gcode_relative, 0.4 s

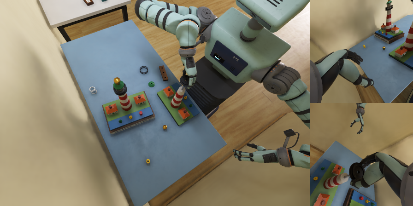R 406 -35 300, 2 0 -100, 45 89 1, 50, tips 13 9 104, 18 72 106, 3 73 106. L 412 335 220, -13 -41 -90, -96 30 0, 60, tips 13 -3 104, 18 -76 106, 3 -75 105. Base. Camera 749 113 819, -29 -27 -92, -76 65 5

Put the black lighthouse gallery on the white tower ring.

T1 G91 G1 X0.0 Y0.2 Z-6.1 A0.0 B0.0 C0.0 S35.5
T2 G91 G1 X0.0 Y0.0 Z0.0 A0.0 B0.0 C0.0 S60.1
